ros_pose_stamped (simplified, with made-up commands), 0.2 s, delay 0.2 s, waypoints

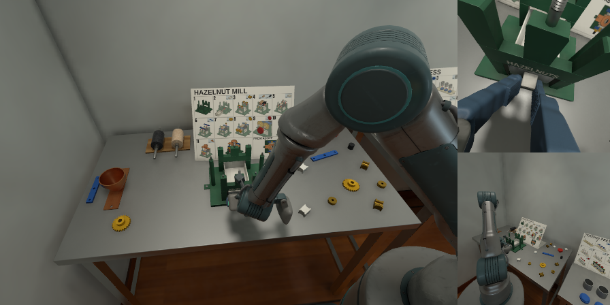R 420 381 35, 63 2 -78, 2 -100 0, 23. Base. Camera -80 460 713, 74 -5 -67, -8 -100 -2
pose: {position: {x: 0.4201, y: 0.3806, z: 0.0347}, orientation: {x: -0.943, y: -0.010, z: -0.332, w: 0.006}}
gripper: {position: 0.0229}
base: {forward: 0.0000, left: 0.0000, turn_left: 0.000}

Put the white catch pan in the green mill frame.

pose: {position: {x: 0.4216, y: 0.3808, z: 0.0333}, orientation: {x: -0.943, y: -0.010, z: -0.333, w: 0.006}}
gripper: {position: 0.0330}
base: {forward: -0.0001, left: -0.0006, turn_left: -0.001}
